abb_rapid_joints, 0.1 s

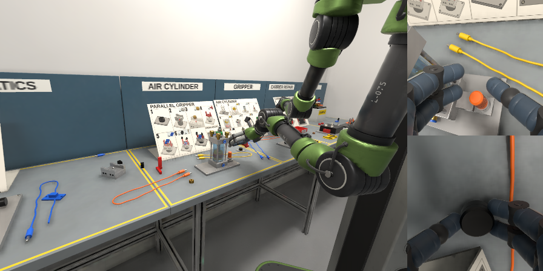R joints 86 29 67 22 -62 144, 157 -837 30, 0 0 -100, -57 82 0, 23, tips 0 -20 145, 12 20 147, -12 20 146. L joints -63 2 104 0 -59 96, 407 -226 100, 80 -17 -58, -44 -82 -37, 22, tips 0 20 146, 12 -19 147, -12 -19 147. Torso joints 648. Base. Camera 331 616 388, 25 -93 -29, -96 -26 3
T_ROB_R: MoveAbsJ [86.3,28.8,66.9,22.1,-61.9,144.3], vmax, fine, tool0;
T_ROB_R: g_MoveTo 23.2;
T_ROB_R: Set_thumb [0.0,-20.4,144.9];
T_ROB_R: Set_index [11.5,20.3,146.5];
T_ROB_R: Set_middle [-11.5,19.6,146.4];
T_ROB_L: MoveAbsJ [-62.8,2.4,103.7,0.5,-59.1,96.2], vmax, fine, tool0;
T_ROB_L: g_MoveTo 21.7;
T_ROB_L: Set_thumb [0.0,19.8,145.5];
T_ROB_L: Set_index [11.5,-18.9,146.7];
T_ROB_L: Set_middle [-11.5,-19.2,146.7];
Set_torso [648.2];
Set_base [0.0,0.0,0.0];

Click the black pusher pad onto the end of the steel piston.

T_ROB_R: MoveAbsJ [86.3,28.9,70.1,21.4,-65.1,145.7], vmax, fine, tool0;
T_ROB_R: g_MoveTo 8.3;
T_ROB_R: Set_thumb [0.0,-9.3,140.7];
T_ROB_R: Set_index [11.5,10.8,143.1];
T_ROB_R: Set_middle [-11.5,10.2,143.5];
T_ROB_L: g_MoveTo 21.8;
T_ROB_L: Set_index [11.5,-18.8,146.1];
T_ROB_L: Set_middle [-11.5,-19.1,146.7];
